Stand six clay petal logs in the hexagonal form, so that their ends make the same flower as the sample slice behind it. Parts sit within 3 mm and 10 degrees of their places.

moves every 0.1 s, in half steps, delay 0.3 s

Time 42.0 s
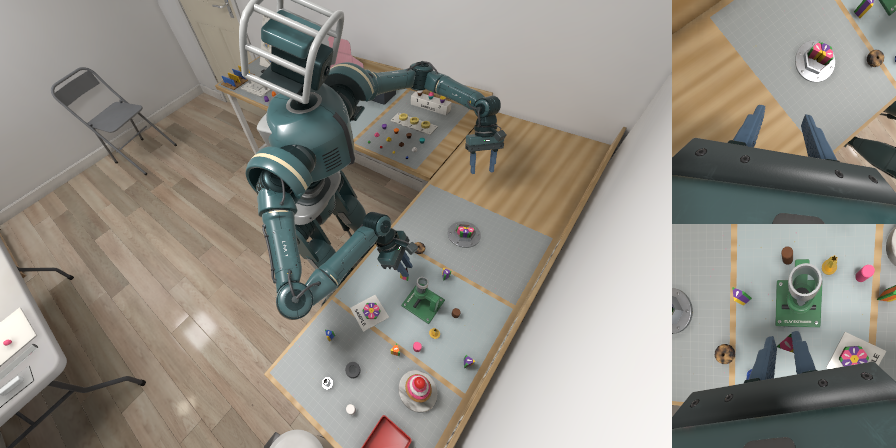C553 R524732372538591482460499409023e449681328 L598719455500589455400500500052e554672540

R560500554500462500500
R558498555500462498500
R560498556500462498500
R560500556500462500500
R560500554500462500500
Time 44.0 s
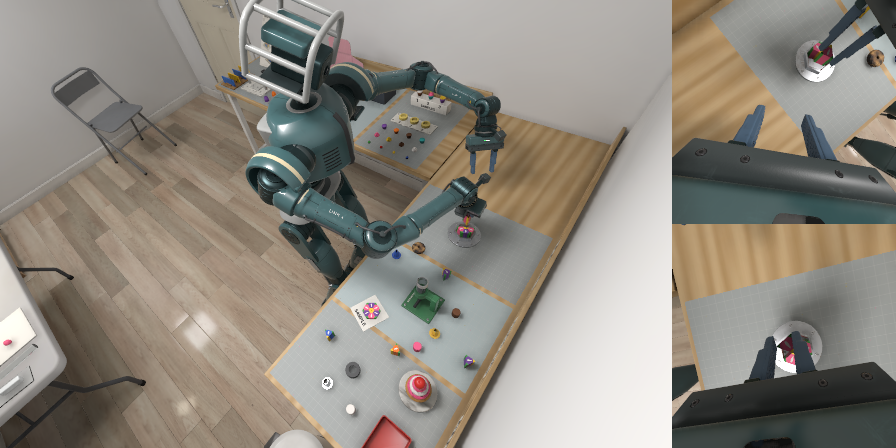C553 R580735425527591532577499437023e503679366 L598719455500589455400500500052e554672540

R498506500
R498510498
R498510498
R498510498
R500510498
R500510498
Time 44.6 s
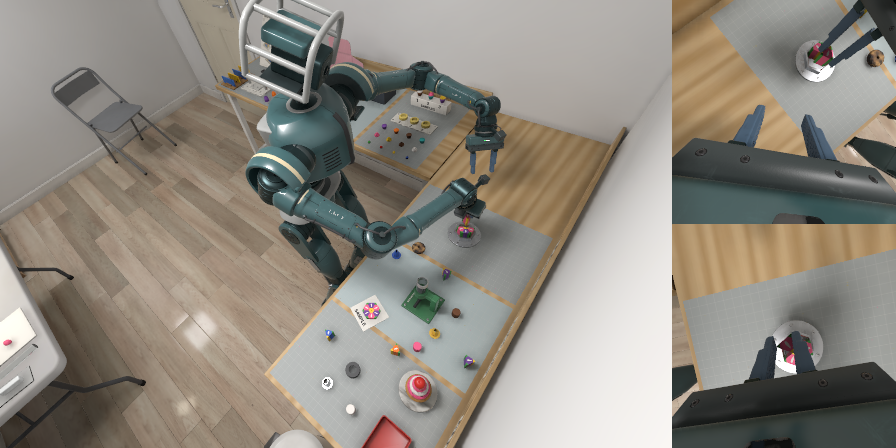C553 R580737425527591532577499437023e502680366 L598719455500589455400500500052e554672540

R500510500
R500510500
R500510500
R500510500
R500512498
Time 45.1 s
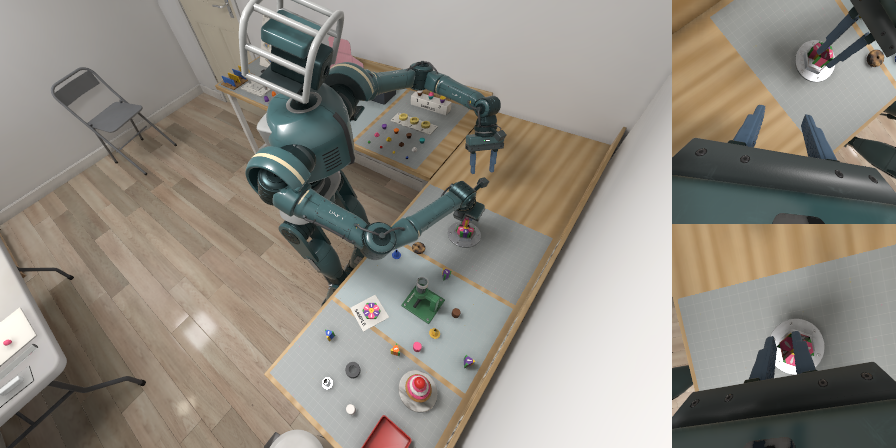C553 R580739424527591532577499436023e502681366 L598719455500589455400500500052e554672540

R500512498
R500510500
R500510500
R500510500
R500510500
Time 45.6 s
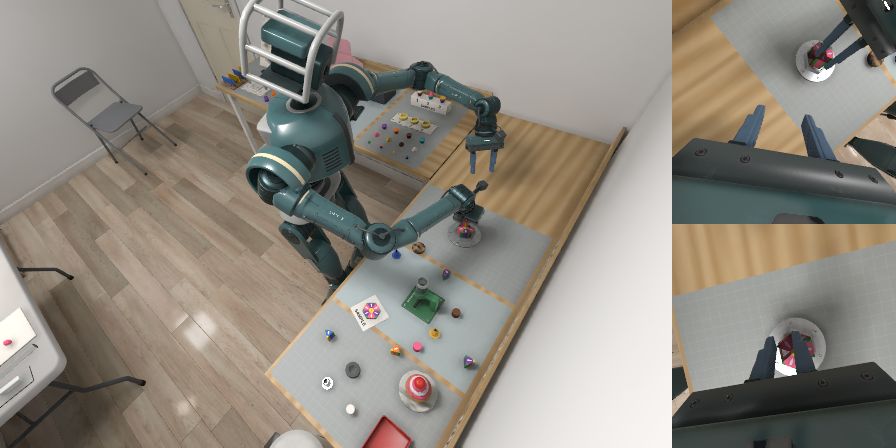C553 R580742424527591532577499436023e502682367 L598719455500589455400500500052e554672540

R500510500
R500510500
R500510500
R500508500500500502510
R500504500500500502505
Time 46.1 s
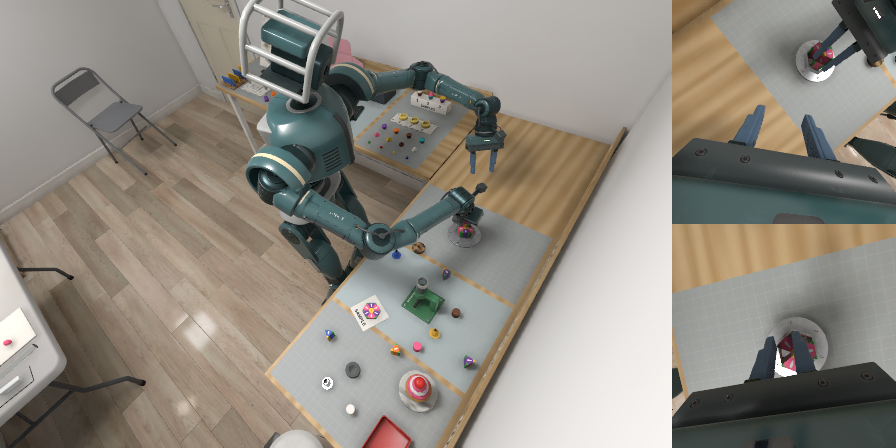C553 R580745424527591532577499437023e501684368 L598719455500589455400500500052e554672540

hold
hold
hold
hold
R500484498
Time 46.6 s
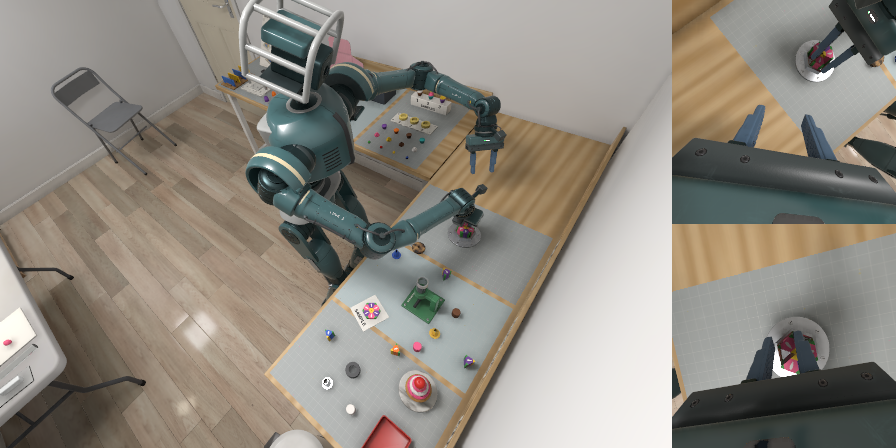C553 R580747424526591532577500436028e502684368 L598719455500589455400500500052e554672540

R499464496 L500500498
R498446482500504498500 L492502485
R493438463500508498524 L484504468
R487448433502510500500 L473508447
R484464409502512500500 L464510428
R480480398502512500500 L456512415
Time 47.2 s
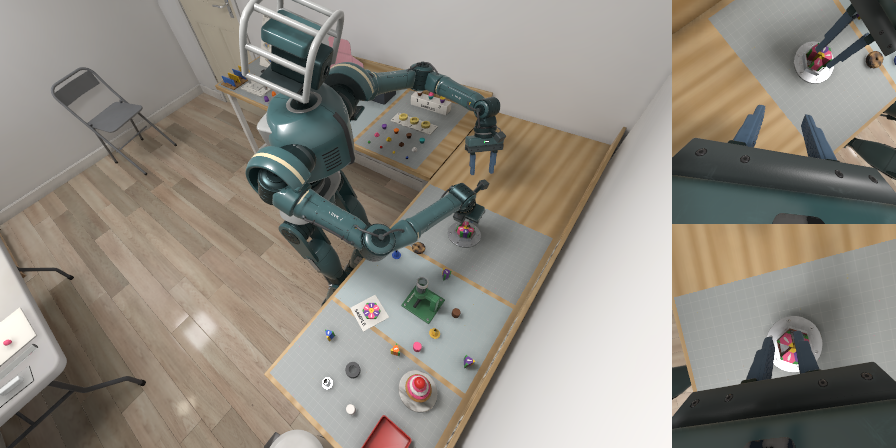C553 R579738421528591532576499435028e501681365 L597720453500589455400500500052e554673540

R480490394500512500500 L451514406
R479498392500512500500 L450514402
R480500394502512500500 L450514402500502500500
R479500392502512500500 L450514402
R480500394502512500500 L451514404
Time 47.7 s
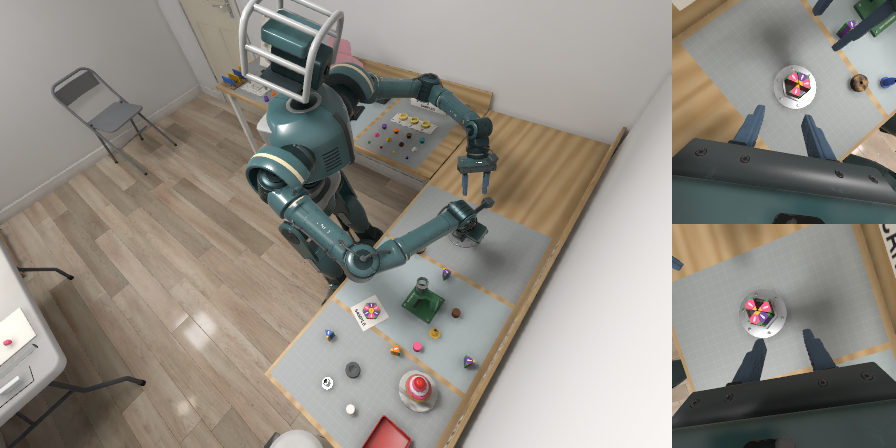C553 R575731396532590529568499427052e491677348 L586723432500589455400500500052e558677528

R480502394500512500500 L450514402
R482500394500512500500 L450516402
R481500392500512498500 L448516402
R479500392502512498500 L449518404
R480500394502512500500 L453522407
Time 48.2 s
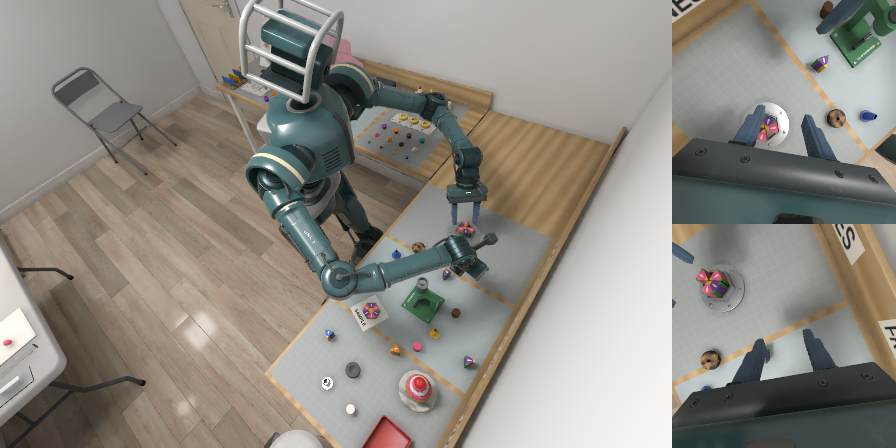C553 R570731369535590526560500420052e478676337 L574726407499590455400500501052e561683505

R480500394500512500500 L456528413500500498500
R482500394500512498500 L464536430
R480504394500512498500 L473540447
R480510398500512500500 L486536470500500500500
R483518405500512500500 L492532487
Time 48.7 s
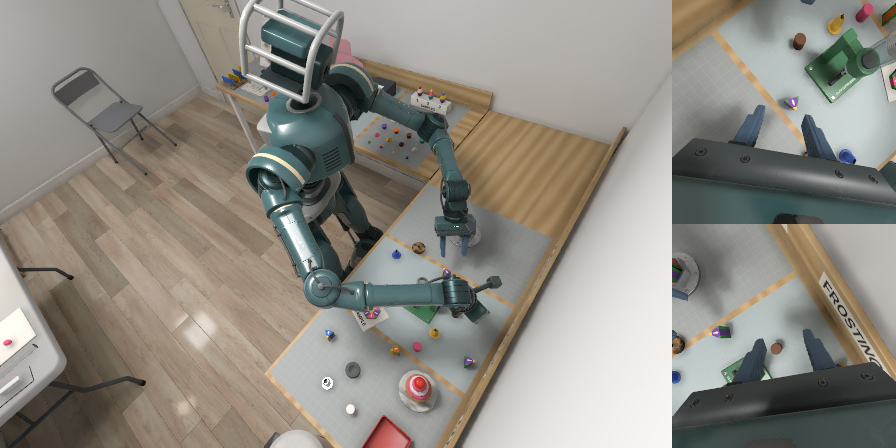C553 R564731337539589522550500413052e469675331 L560733379499590456400500501052e557686481

R488526425500512498500 L497518496
R488534441500512498500
R493534465500510500500 L500500500
R498530482500506500500
R501518496
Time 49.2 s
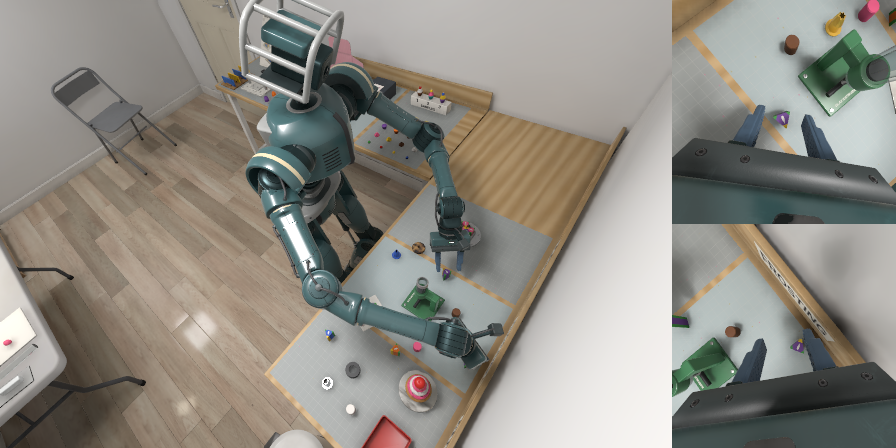C553 R559736312542589518540500408052e468675331 L557741373499590456400500501052e552689473

R500506498498502500500
hold
hold
L502510500500498500492
L502522500500498500482
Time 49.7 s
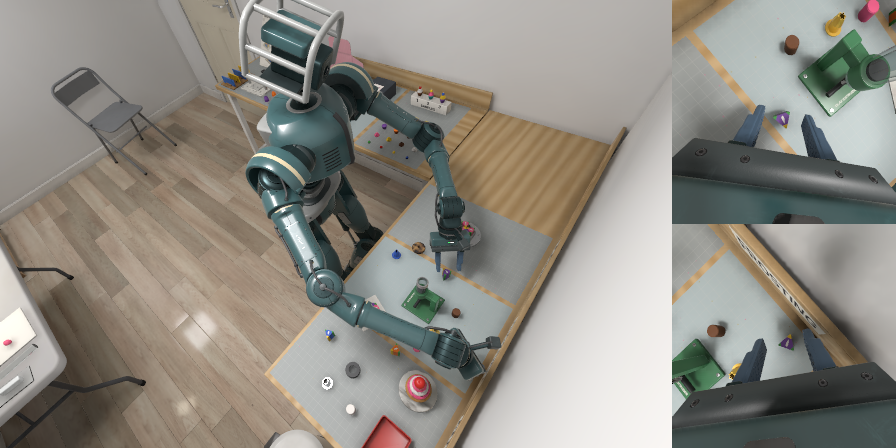C553 R559741309543589516536500407052e470677333 L557741374499590456400500501052e552689473

L502526500
L500522500
L500512500
hold
L500500500
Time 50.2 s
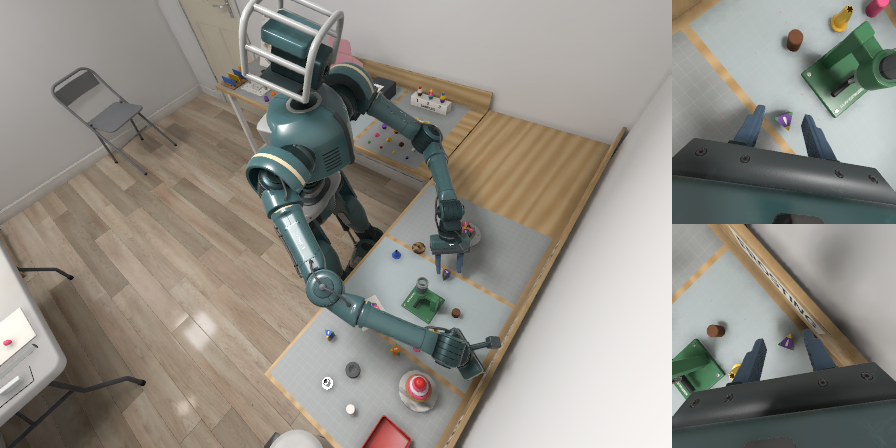C553 R559741309543589516536499407052e469677333 L557745374500590456400500500052e551690472

L500500500500500500484
hold
hold
hold
hold
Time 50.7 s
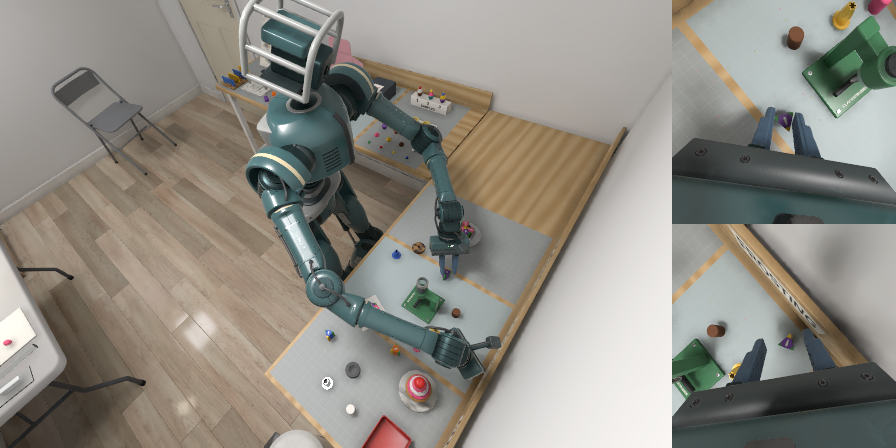C553 R559741308543589516536499407052e469677333 L557746373500590456400500500023e551691472

L500500500500500500495
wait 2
L500484502500496500500
L502468502500492500500
L507454507500482500500
L510448513502472500500
L515450524500464500500
L520456532500462500500
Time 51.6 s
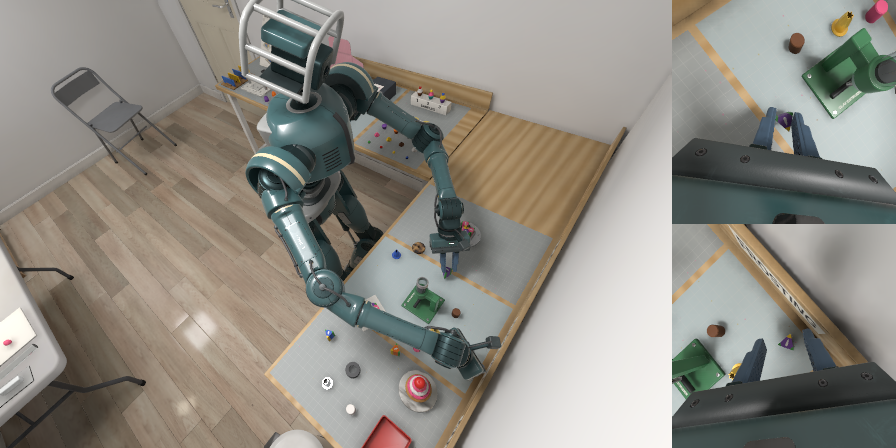C553 R559741309543589516536499407052e469677333 L558742374502590456400500496023e552690473

L525468539500462500500
L530476542500462500500
L533484548500460500500
L533490550500460500500
L533496550500462500500
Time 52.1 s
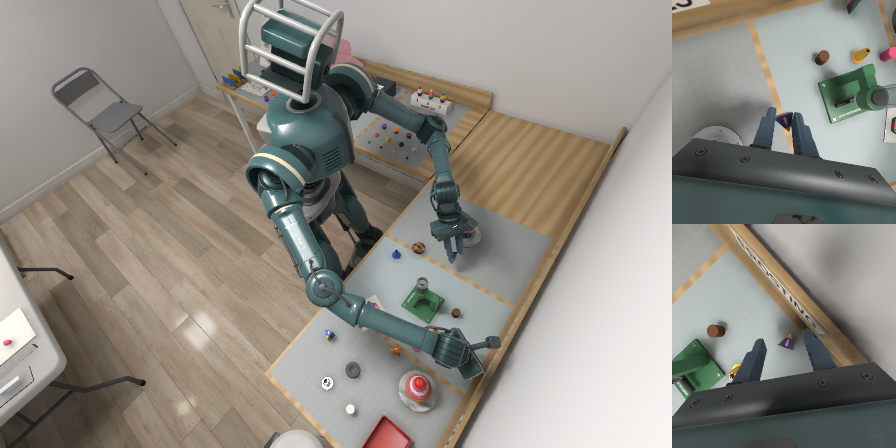C553 R559741309543589516536500407052e470677333 L563730382517590459407500462023e556687478

L533500550502462500500
L533500550502462500500
L533500550500462500500
L535502550500460500500
L533504550500460500500
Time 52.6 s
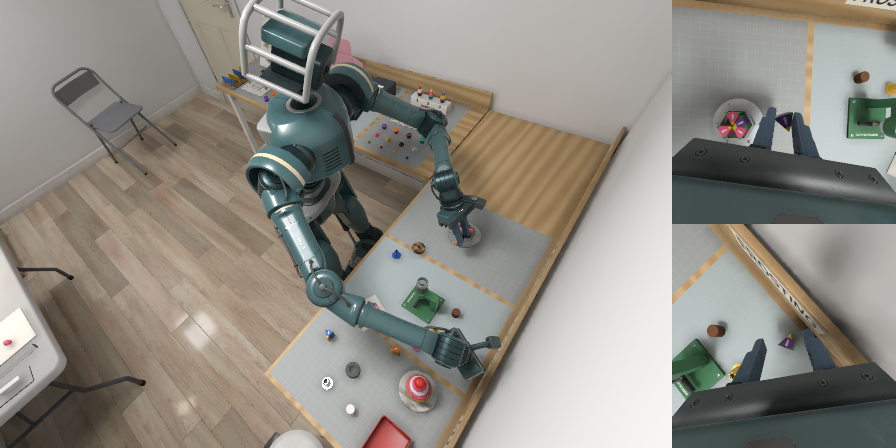C553 R559741309543589516536500407052e469677333 L572728396530590468427500432023e558688487

L533504548500462500500
L533506548500462500500
L531510548500462500500
L530514544502462500500
L522518531502470500500
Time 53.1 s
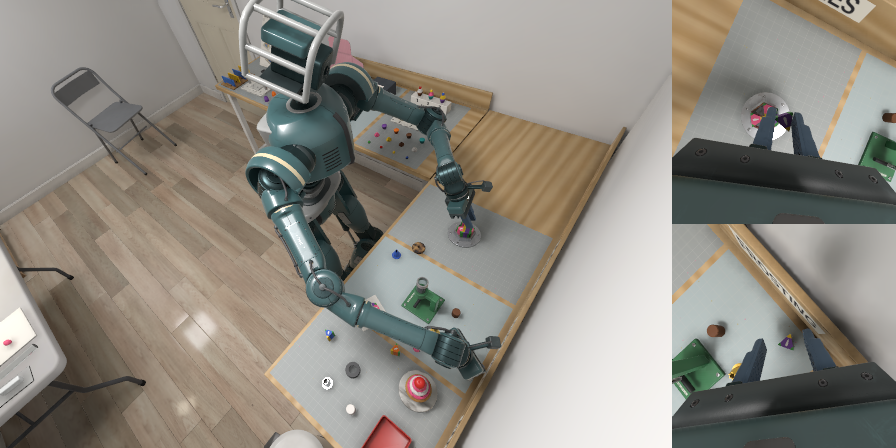C553 R559741309543589516536500407052e469677333 L581729409540590481457500410023e558689494

L513518518500480500500
L505512509500490500500
L503504504500496500500
hold
hold
